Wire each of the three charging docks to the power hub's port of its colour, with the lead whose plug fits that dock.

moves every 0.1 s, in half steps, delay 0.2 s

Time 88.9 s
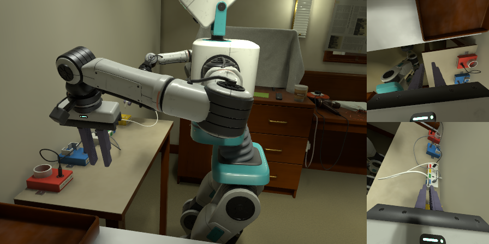C520 R435601591463571439407476528011e533545644 L452590414505595530401500515026e519539370

R484528565487530479500
R484544546493522485500
R484550531496514490500
R486542520497508494500
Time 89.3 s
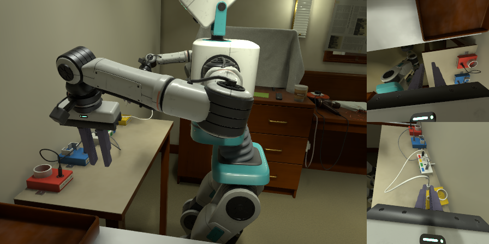C520 R432607606461571441414496552011e532546643 L452590414505595530401500515026e519539370

R492526511497506497500
R497514506
hold
hold
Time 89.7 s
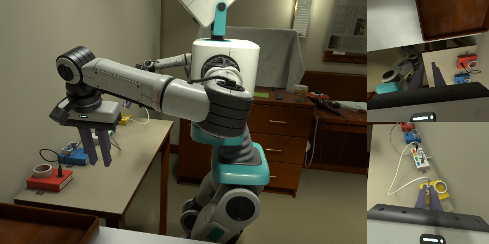C520 R430614609460571441417500556011e529548643 L452590414505595530401500515026e519539370

hold
hold
hold
hold
